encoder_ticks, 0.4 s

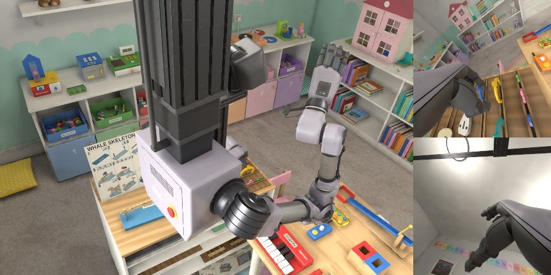R joints 57 6 132 -152 57 -170, 461 -76 909, 87 49 4, -3 -3 100, 96, tips 15 -12 123, 26 105 124, 5 106 125, -16 106 122, -40 102 103. L joints 13 3 78 -8 -54 19, 568 324 126, 3 0 -100, -96 -27 -3, 13, tips 15 -27 124, 22 -66 125, 5 -44 74, -11 -40 66, -27 -38 59. Torso joints 633. Base. Camera -400 -594 1388, 48 60 -64, 79 -61 2
2700,2113,3548,319,2700,115,96,15,-12,123,26,105,124,5,106,125,-16,106,122,-40,102,103,2201,2085,2933,1957,1433,2260,13,15,-27,124,22,-66,125,5,-44,74,-11,-40,66,-27,-38,59,633,0,0,2048

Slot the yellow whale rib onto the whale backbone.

2700,2114,3548,320,2701,116,96,15,-12,123,26,105,124,5,106,125,-16,106,122,-40,102,103,2304,2089,2779,2043,1504,2124,13,15,-26,124,22,-67,125,5,-44,74,-11,-40,66,-27,-38,59,633,0,0,2048
